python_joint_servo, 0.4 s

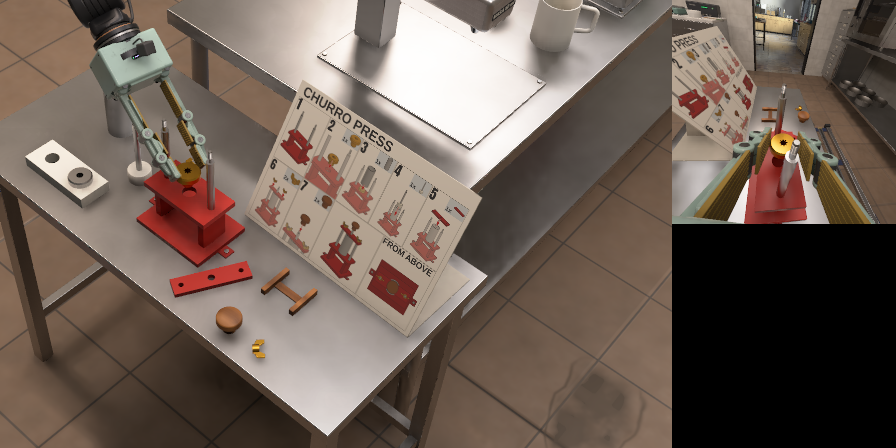R joints 21 50 108 -84 55 -27, 673 -535 176, -16 -81 -56, -98 19 1, 47. Torso joints 155. Camera -234 -1518 1514, 55 38 -75, 64 -77 8
arm.servo_j([0.359, 0.871, 1.888, -1.468, 0.959, -0.478])
arm.gripper.move(0.047)
torso.move(0.155)

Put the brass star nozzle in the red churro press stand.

arm.servo_j([0.349, 0.900, 1.888, -1.503, 0.981, -0.423])
arm.gripper.move(0.037)
